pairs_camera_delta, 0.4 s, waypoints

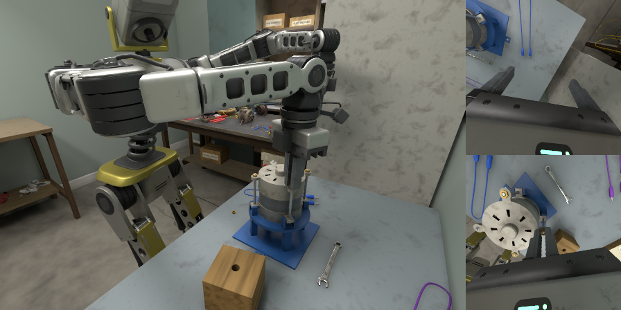R 124 54 470, 2 92 39, 42 35 -84, 9. L 255 -120 702, 2 92 39, 43 -36 83, 110. Base. Camera 426, -2 -92 -39

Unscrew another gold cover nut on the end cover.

R: rotation rx=-1.1 ry=-49.8 rz=-21.0 grip=-9 | L: position x=+0 y=+0 z=+0 | base forward=+0 left=+0 turn_left=+0.0
